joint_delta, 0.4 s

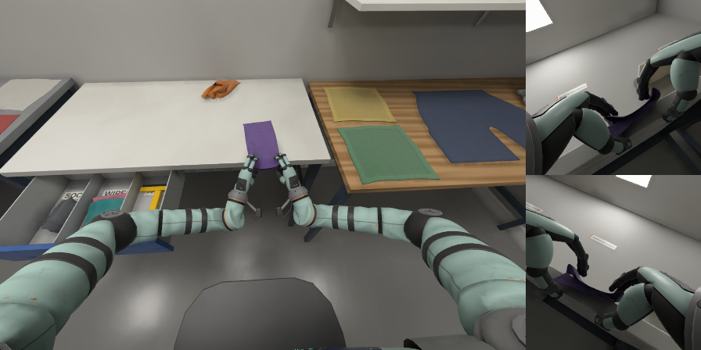R joints 47 41 -80 91 -60 -78 164, 550 -78 815, 86 42 -30, 33 0 94, 42, tips 13 12 104, 18 67 105, 4 68 105. L joints 54 29 -87 84 -49 -85 161, 549 -3 813, 86 -42 -30, -33 0 -95, 42, tips 13 -14 105, 18 -67 105, 4 -70 105. Torso joints 201. Base. Head -3 45. Camera 165 -5 1310, 57 -4 -82, -5 -100 1

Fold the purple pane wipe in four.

R500500500501500500499493t500505499i500496500m500498500 L500502500502500500499493t500497500i500503500m500504500 B500500500
